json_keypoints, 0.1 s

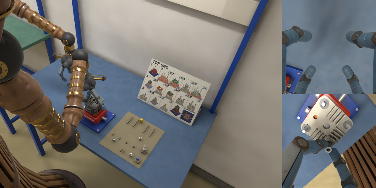R 437 102 187, 0 0 -100, -97 -25 0, 11, tips 0 -17 179, 146 0 158, 0 13 180, -146 0 157. L 499 396 115, 0 0 -100, -1 100 0, 101, tips 0 60 179, 61 0 179, 0 -60 179, -60 0 179. Base. Camera 73 -745 1108, 49 52 -69, 78 -62 9
{"right": {"points": [436.6, 102.0, 306.7, 451.5, 105.6, 186.7, 421.9, 97.9, 186.7], "thumb": [0.0, -16.7, 178.8], "index": [145.9, 0.0, 157.5], "middle": [0.0, 13.4, 180.2], "ring": [-146.0, -0.1, 157.5]}, "left": {"points": [499.8, 396.2, 234.8, 498.7, 456.6, 114.8, 499.9, 335.6, 114.9], "thumb": [0.0, 60.3, 178.6], "index": [60.6, 0.5, 179.0], "middle": [-0.2, -60.3, 178.6], "ring": [-60.4, 0.4, 178.8]}, "base": [0.0, 0.0, 0.000]}

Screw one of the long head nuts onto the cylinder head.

{"right": {"points": [437.0, 102.0, 306.8, 446.7, 104.2, 186.8, 427.4, 99.2, 186.8], "thumb": [0.0, -8.6, 175.4], "index": [140.9, 0.0, 161.6], "middle": [0.0, 4.0, 173.5], "ring": [-141.0, -0.1, 161.5]}, "left": {"points": [499.9, 396.4, 234.8, 498.8, 456.7, 114.8, 500.0, 335.9, 114.9], "thumb": [0.0, 60.4, 178.6], "index": [61.5, 0.5, 179.0], "middle": [-0.2, -60.0, 178.6], "ring": [-60.5, 0.4, 178.7]}}
